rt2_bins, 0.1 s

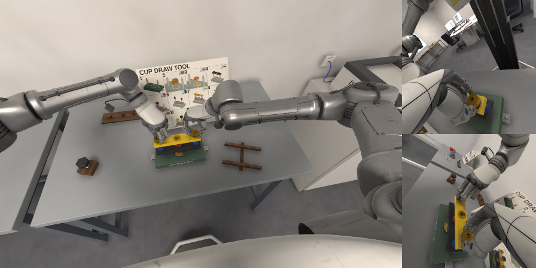R 551 -78 994, -2 0 -100, 51 86 -1, 22, tips 16 33 133, 28 69 135, 8 72 135, -12 46 60. L 561 70 993, 1 -1 -100, 71 71 0, 16, tips 16 -35 133, 28 -73 137, 6 -61 133, -11 -47 60. Base. Camera 133 -18 1552, 58 -12 -80, -20 -98 0

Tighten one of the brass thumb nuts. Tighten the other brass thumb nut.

0 128 129 128 128 128 89 238 128 128 128 128 128 128 128 128 128 128 128 128 128 128 128 127 127 89 252 128 128 128 128 129 128 128 128 128 128 128 128 128 128 128
